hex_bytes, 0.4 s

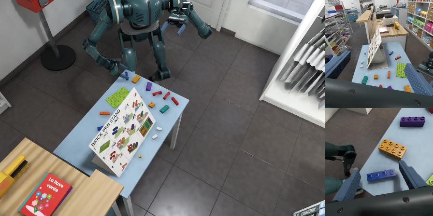R -178 1401 1183, 71 69 14, 18 1 -98, 78. L 104 1045 1212, -50 20 -84, -79 31 54, 110. Base. Camera 1447, 4 84 54, 100 -5 0

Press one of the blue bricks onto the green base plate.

7387FE8D38008008004A2800800800800800800000800800800
